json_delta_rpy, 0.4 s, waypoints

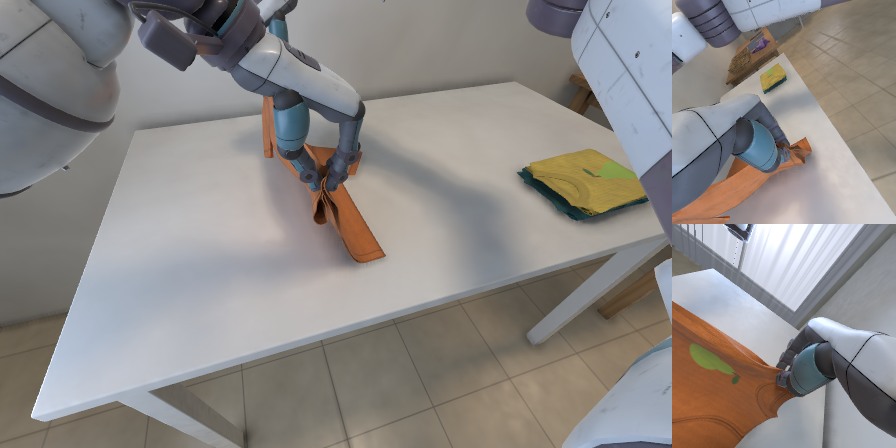R 886 -242 988, 0 0 -100, 16 99 0, 0, tips 23 50 152, 30 71 154, 6 70 154. L 524 -178 990, 0 0 -100, 17 99 0, 0, tips 19 -52 151, 26 -69 154, 6 -65 153. Base. Head -30 46. Camera 250 -41 1222, 60 -35 -72, -50 -86 0

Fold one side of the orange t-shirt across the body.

{"right": {"position": {"x": -0.3, "y": 7.4, "z": 43.9}, "rotation": {"roll": 0.2, "pitch": 0.4, "yaw": -0.2}, "thumb": {"thumb_x": 2.9, "thumb_y": 30.0, "thumb_z": -14.1}, "index": {"index_x": -1.3, "index_y": -21.4, "index_z": -9.3}, "middle": {"middle_x": 0.7, "middle_y": -10.0, "middle_z": -4.5}}, "left": {"position": {"x": -1.1, "y": 7.4, "z": 43.6}, "rotation": {"roll": -0.2, "pitch": -0.3, "yaw": 0.4}, "thumb": {"thumb_x": 6.4, "thumb_y": -28.2, "thumb_z": -13.0}, "index": {"index_x": 3.2, "index_y": 23.1, "index_z": -9.9}, "middle": {"middle_x": 0.9, "middle_y": 8.0, "middle_z": -4.0}}}
